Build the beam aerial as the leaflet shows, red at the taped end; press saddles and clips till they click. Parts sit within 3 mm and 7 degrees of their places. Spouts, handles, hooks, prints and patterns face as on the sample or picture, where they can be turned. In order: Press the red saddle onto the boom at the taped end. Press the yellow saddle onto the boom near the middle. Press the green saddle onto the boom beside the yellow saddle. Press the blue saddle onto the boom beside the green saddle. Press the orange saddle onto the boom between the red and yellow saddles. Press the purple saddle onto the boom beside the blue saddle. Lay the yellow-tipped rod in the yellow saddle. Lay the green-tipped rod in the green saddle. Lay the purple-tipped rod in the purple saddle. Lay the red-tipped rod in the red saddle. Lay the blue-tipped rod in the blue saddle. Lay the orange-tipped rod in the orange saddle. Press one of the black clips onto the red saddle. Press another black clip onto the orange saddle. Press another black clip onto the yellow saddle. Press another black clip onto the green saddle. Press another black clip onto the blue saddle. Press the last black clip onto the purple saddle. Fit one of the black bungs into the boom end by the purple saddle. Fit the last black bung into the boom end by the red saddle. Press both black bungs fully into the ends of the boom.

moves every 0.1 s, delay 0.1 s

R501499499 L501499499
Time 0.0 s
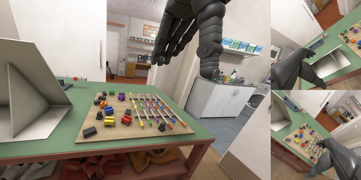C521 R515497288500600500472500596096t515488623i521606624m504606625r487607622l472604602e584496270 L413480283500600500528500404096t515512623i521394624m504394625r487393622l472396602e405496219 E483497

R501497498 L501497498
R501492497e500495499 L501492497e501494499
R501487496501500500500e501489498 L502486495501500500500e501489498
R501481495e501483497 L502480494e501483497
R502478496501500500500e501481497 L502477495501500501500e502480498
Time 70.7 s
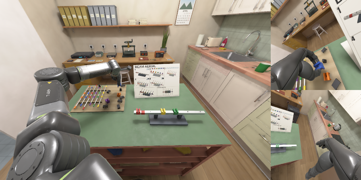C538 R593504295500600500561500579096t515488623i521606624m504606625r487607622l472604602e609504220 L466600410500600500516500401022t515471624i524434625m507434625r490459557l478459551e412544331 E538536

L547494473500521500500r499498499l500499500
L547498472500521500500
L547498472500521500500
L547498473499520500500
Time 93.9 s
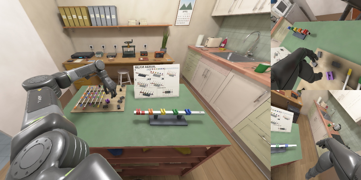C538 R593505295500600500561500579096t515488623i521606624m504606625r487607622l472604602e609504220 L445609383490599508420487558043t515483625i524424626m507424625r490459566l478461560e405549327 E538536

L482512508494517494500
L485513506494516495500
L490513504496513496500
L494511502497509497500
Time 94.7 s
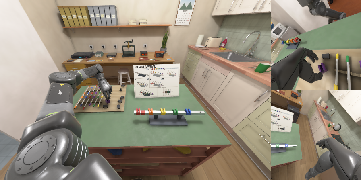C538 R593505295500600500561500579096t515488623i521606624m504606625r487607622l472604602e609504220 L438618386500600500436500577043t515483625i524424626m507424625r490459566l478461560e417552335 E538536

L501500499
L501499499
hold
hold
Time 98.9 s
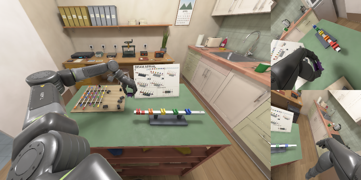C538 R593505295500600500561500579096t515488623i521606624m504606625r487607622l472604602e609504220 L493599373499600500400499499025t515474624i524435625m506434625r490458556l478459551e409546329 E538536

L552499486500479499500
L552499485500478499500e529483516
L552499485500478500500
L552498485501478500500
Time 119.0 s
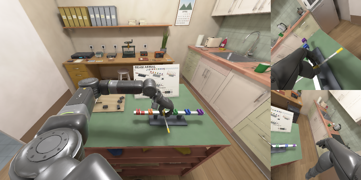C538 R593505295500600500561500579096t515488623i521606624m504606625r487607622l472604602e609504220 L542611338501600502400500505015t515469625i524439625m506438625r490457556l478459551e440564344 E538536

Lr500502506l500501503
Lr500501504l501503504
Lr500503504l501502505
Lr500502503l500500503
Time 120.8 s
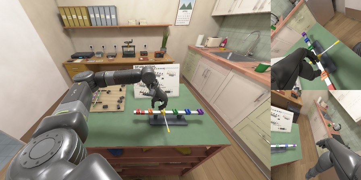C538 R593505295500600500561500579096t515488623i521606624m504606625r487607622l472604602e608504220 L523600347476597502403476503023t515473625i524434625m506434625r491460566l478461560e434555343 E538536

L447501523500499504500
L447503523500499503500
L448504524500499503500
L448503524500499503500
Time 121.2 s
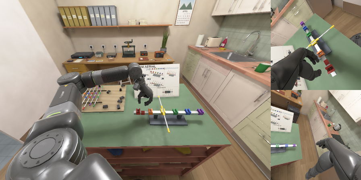C538 R593505295500600500561500579096t515488623i521606624m504606625r487607622l472604602e609504220 L504601355472596501404472502023t515473625i524434625m506434625r491460566l478461560e419555336 E538536

L448502524500499504500
L448502523500499504500
L448503523500500504500
L448503523500499503500
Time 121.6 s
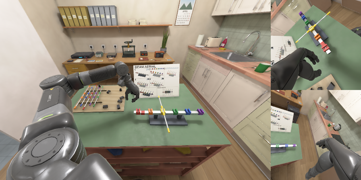C538 R593505295500600500561500579096t515488623i521606624m504606625r487607622l472604602e609504220 L481602366468595501405468501023t515473625i524434625m506434625r491460566l478461560e408554329 E538536

L448503524500499503500
L448502524500499503500
L448502524500499504500
L449503524500499504500
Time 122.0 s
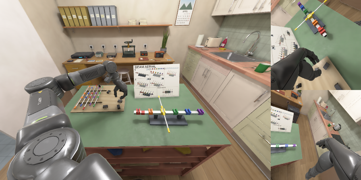C538 R593505295500600500561500579096t515488623i521606624m504606625r487607622l472604602e609504220 L462604374465594500406465500023t515473625i524434625m506434625r491460566l478461560e402553324 E538536

L449503524500499504500
L448502524501499503500
L448502524501499503500
L449504523501500503500
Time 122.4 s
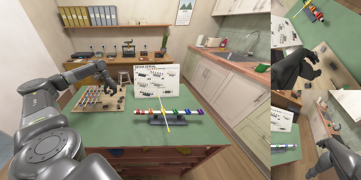C538 R593505295500600500561500579096t515488623i521606624m504606625r487607622l472604602e609504220 L441605384461592499408461499023t515473625i524434625m506434625r491460566l478461560e400553321 E538536

L450507523500500502500
L452511521500499497500
L457516519500499490500
L467518514501499488500e504502505
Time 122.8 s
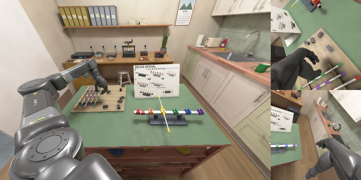C538 R593505295500600500561500579096t515488623i521606624m504606625r487607622l472604602e609504220 L422609393463593499407463498023t515473625i524434625m506434625r491460566l478461560e401554323 E538536

L478519509501500490500e506501506
L489515505501500494500
L496512501
L500507499
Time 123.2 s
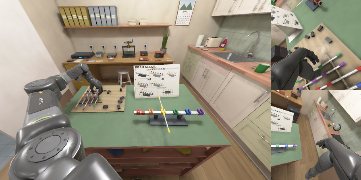C538 R594505295500600500561500579096t515488623i521606624m504606625r487607622l472604602e610505220 L414618397475597499403475498023t515473625i524434625m506434625r491460566l478461560e403555325 E538536

L501503499
hold
hold
hold
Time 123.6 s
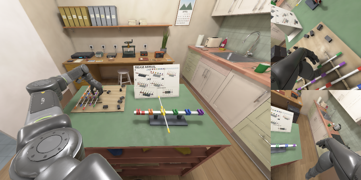C538 R594505295500600500561500579096t515488623i521606624m504606625r487607622l472604602e610505220 L414619397474597499403474498023t515473625i524434625m506434625r491460566l478461560e403555325 E538536

hold
hold
hold
L502499499
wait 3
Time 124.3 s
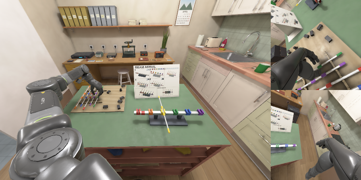C538 R594505295500600500561500579096t515488623i521606624m504606625r487607622l472604602e609505220 L414619397474597499403474498023t515473625i524434625m506434625r491460566l478461560e403555325 E538536

L500507498
L500516498
L500520499
L501517500
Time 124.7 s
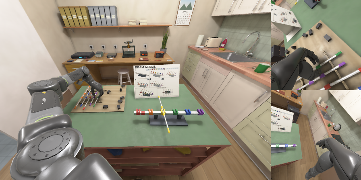C538 R594505295500600500561500579096t515488623i521606624m504606625r487607622l472604602e610505220 L414624397474597499403474498023t515473625i524434625m506434625r491460566l478461560e404556325 E538536

L501510499
hold
L501499499
Lt500496499i500502500m500502500
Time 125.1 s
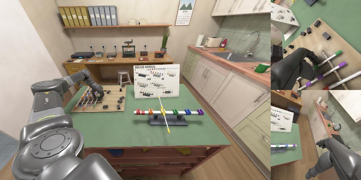C538 R594505295500600500561500579096t515488623i521606624m504606625r487607622l472604602e609505220 L414627397474597499403474498023t515473625i524434625m506434625r491460566l478461560e404557326 E538536

L500499499t500494499i500505500m500504500
L500500499t500495500m500504500
Li500505500m500504500
Lt500497500i500505500m500504500
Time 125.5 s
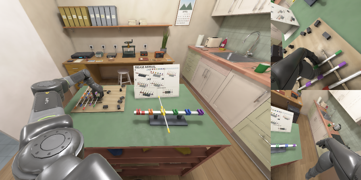C538 R594505295500600500561500579096t515488623i521606624m504606625r487607622l472604602e610505220 L414627397474597499403474498012t516467624i524440625m506439625r491460566l478461560e405557326 E538536

Lt499496500i500505500m500504500
Lt499496500i499505500m500504500
Lt500501500i499505500m500499500
Lt501495498i499502499m500502499
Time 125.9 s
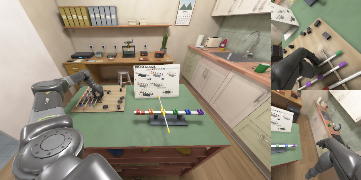C538 R594505295500600500561500579096t515488623i521606624m504606625r487607622l472604602e609505220 L414627397474597499403474498009t515466625i524444626m506441626r491460566l478461560e405557326 E538536

Lt501488496i499504498m500505498r499500498l501500498
Lt502482494i498507497m499508497r500500497
Li498508496r500500497l501500497
L501494499i498509496m499508496r500500497
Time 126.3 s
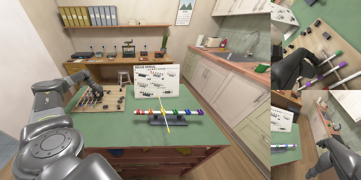C538 R594505295500600500561500579096t515488623i521606624m504606625r487607622l472604602e609505220 L414627397474597499403474498006t515464624i523444625m506442625r490460563l479461557e405557326 E538536

L501486499i499509497r500500497l501500498
L501474499500500501500r500500497l500500498
L502463499499500503500r500500497l500500498
L506456497496499508500
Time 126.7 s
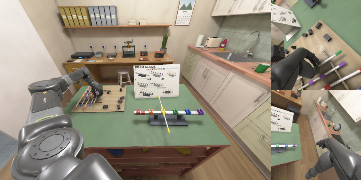C538 R594505295500600500561500579096t515488623i521606624m504606625r487607622l472604602e610505220 L415619397473596499404473498006t515464624i524445625m506442625r490460560l479461554e403555325 E538536

L512453495493498513500i498508497r500499498l500499498
L521454491492498513500
L531457486495499508500
L539465479499500503500r499499499l500499498
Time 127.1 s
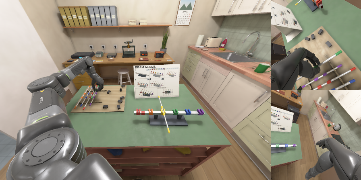C538 R594505295500600500561500579096t515488623i521606624m504606625r487607622l472604602e609505220 L421601393459591490409459499006t515464624i524444625m506442625r491459558l479460553e405553326 E538536

L546476474501501500500
L550486471502501498500
L553494471502501497500r500499499l500499499
L554497471501501497500
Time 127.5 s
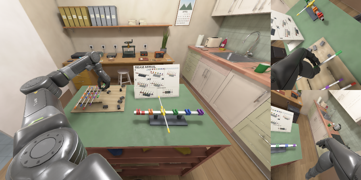C538 R594505295500600500561500579096t515488623i521606624m504606625r487607622l472604602e609505220 L440595383460592493408460499006t515464624i524444625m506442625r490458557l478459551e402552323 E538536

L554499471501501497500
L554499471502501497500
L554499470502501497500
Re499500501 L554499471502501497500e509498508
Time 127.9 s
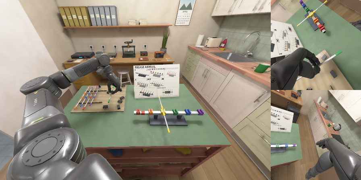C538 R593505295500600500561500579096t515488623i521606624m504606625r487607622l472604602e609505220 L464595371464593496407464499006t515464624i524444625m506442625r490458556l478458550e403552325 E538536

L554499471502501497500
L555498473502501497500
L555499474502501497500
L556499476502501497500
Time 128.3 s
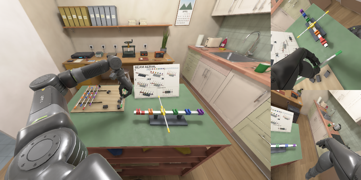C538 R593505295500600500561500579096t515488623i521606624m504606625r487607622l472604602e609504220 L483594362466594499406466500006t515464624i524444625m506442625r490458556l478458550e410552330 E538536

L556499477502502497500
L557499478502502497500
L557499478502501497500e539498520
L558498479502501497500e542496519
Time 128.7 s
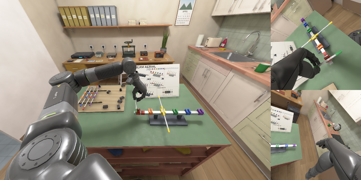C538 R593505295500600500561500579096t515488623i521606624m504606625r487607622l472604602e609504220 L508595353470595503405470501006t515464624i524444625m506442625r490458556l478458550e423552338 E538536

L557498480502501497500
L557499481503501497500
L557499481503501497500
L558499481503501497500
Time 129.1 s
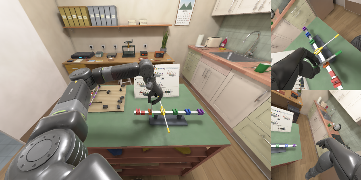C538 R593505295500600500561500579096t515488623i521606624m504606625r487607622l472604602e609504220 L528595347473596506404473501006t515464624i524444625m506442625r490458556l478458550e442552345 E538536

L557499481502501497500
L554501481503502495500e546499503
L548505482505502492500e536501500
L541509485507503488500e524506499
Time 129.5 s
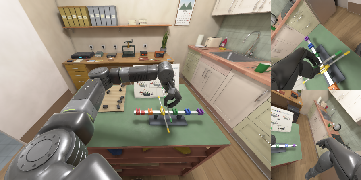C538 R593505295500600500561500579096t515488623i521606624m504606625r487607622l472604602e608505220 L552596340481597512402480502006t515464624i524444625m506442625r490458556l478458550e460552346 E538536

L533513487508504485500
L522517490508504486500
L513517493506503488500
L507515496504502492500
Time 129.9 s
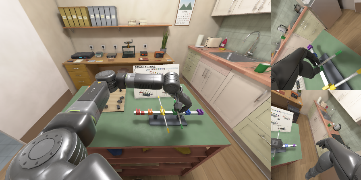C538 R593505295500600500561500579096t515488623i521606624m504606625r487607622l472604602e609504220 L561602337497598521400495506006t515464624i524444625m506442625r490458556l478458550e463557346 E538536

L503513498
L501509499
L500505499
hold
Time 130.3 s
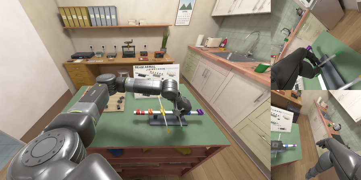C538 R593505295500600500561500579096t515488623i521606624m504606625r487607622l472604602e609504220 L562606337500598522400499507006t515464624i524444625m506442625r490458556l478458550e462560346 E538536

Lt501484495r500499500
L499499499
hold
hold
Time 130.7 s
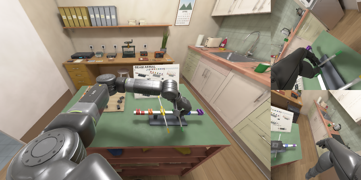C538 R593505295500600500561500579096t515488623i521606624m504606625r487607622l472604602e609504220 L562607337500598522400499507006t515464624i524444625m506442625r490457556l478458550e462560346 E538536

hold
hold
L499499500
L498499500
hold
L499499499
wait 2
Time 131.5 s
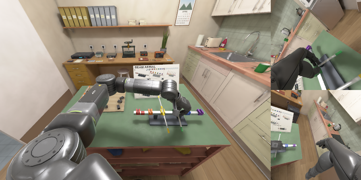C538 R593505295500600500561500579096t515488623i521606624m504606625r487607622l472604602e609504220 L562607337500598522400499507006t515464624i524444625m506442625r490457556l478458550e462560346 E538536

L500503499498497499500
L499507499497495499500
L499510499496495499500
L499510499497496499500
L499508500
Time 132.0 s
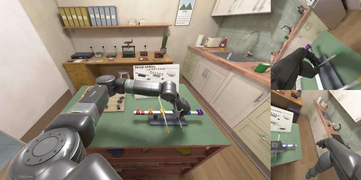C538 R593505295500600500561500579096t515488623i521606624m504606625r487607622l472604602e609504220 L562610337500598518400500501006t515464624i524444625m506442625r490457556l478458550e461563346 E538536

L499504500
L500501501499500500500
L500499501497500500500
L500498502492500500500
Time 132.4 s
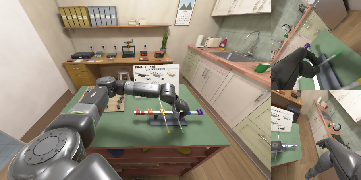C538 R593505295500600500561500579096t515488623i521606624m504606625r487607622l472604602e609504220 L562612337500599515400500500006t515464624i524444625m506442625r490457556l478458550e461564346 E538536

L499498502489500500500
L499498503488500500500
L499498502489500500500
L500498501493500500500
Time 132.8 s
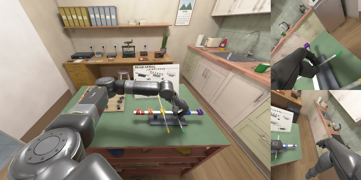C538 R593505295500600500561500579096t515488623i521606624m504606625r487607622l472604602e609504220 L562611338500600502400500500006t515464624i524444625m506442625r490457556l478458550e460565346 E538536

L500499500497500500500
hold
hold
hold
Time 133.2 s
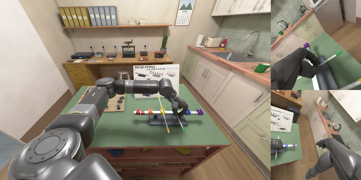C538 R593505295500600500561500579096t515488623i521606624m504606625r487607622l472604602e609504220 L562611338500600497400500500006t515464624i524444625m506442625r490457556l478458550e460565346 E538536

hold
L499499499t501492497i499504498m500504498
Lt501500500i500501500m500501500
Lt500501500i500499500m500499500
Lt500501500i500498500m500498500
Lt500501500i500498500m500498500
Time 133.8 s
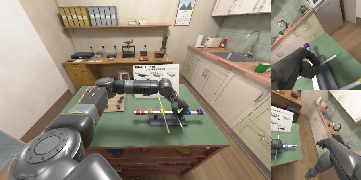C538 R593505295500600500561500579096t515488623i521606624m504606625r487607622l472604602e609504220 L562611338500600497400500500010t515466625i524442626m506440625r490457556l478458550e460565345 E538536

Lt500502500i500497500m500497500
Lt500507500i500491500m500493500r500502503l500501503
Lt500506500i500492500m500495500r500503504
Lr500502506l501502506
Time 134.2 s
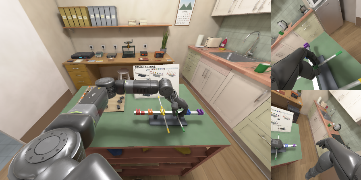C538 R593505295500600500561500579096t515488623i521606624m504606625r487607622l472604602e609504220 L562611338500600497400500500023t515472625i524434626m506434625r490460560l478459553e460565345 E538536

Lr500500504l500501503
Lr500500503l501502503
Lr500500502l501501503
L500498499r500500502
L499493499r500500502
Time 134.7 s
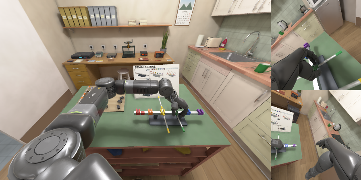C538 R593505295500600500561500579096t515488623i521606624m504606625r487607622l472604602e609504220 L562611338500600497400500500024t515473625i524433626m506434625r490460564l479461558e460565345 E538536

L497485500r500500502l500500501
L490479503497500500500
L482475508492500501500e485489502
L472478513486500502500e478491501
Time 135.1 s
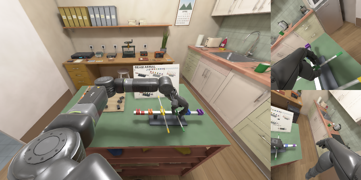C538 R593505295500600500561500579096t515488623i521606624m504606625r487607622l472604602e608505220 L560606338500600495400500500024t515473625i524433626m506434625r490460566l479461559e457562346 E538536

L464484516482500502500
L456490518484500502500
L449496520491500502500
L444499521497500503500
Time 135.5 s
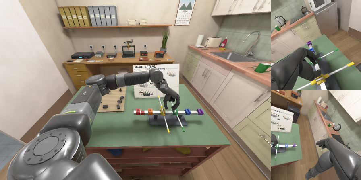C538 R593505295500600500561500579096t515488623i521606624m504606625r487607622l472604602e608504220 L542600345498596474400497500024t515473625i524433626m506434625r490460566l479461559e444562344 E538536

L443501520500500503500
L443502520500499503500
L444502520500499503500e462493487
L444502521500500504500e465493486
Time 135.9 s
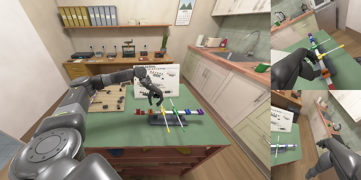C538 R593505295500600500561500579096t515488623i521606624m504606625r487607622l472604602e609504220 L520601354494596474400494499024t515473625i524433626m506434625r490460566l479461559e427561340 E538536

L444502521e467492485
L444503521500500503500
L443503521501500503500
L444502520501500504500
